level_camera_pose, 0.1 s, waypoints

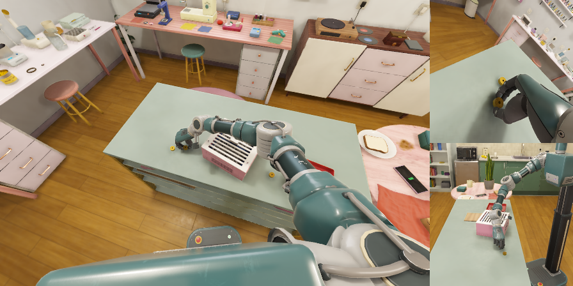R -161 718 420, -2 100 0, -100 -2 9, 20, tips 15 27 125, 24 63 126, 6 62 126, -9 40 62, -21 40 56. Base. Head -5 58. Camera 739, 0 85 53, 100 0 0
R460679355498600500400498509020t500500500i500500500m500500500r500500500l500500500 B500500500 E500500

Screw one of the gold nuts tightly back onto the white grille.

R460678355498600500400498509006t501505498i499497499m500497500r500500499 E501499
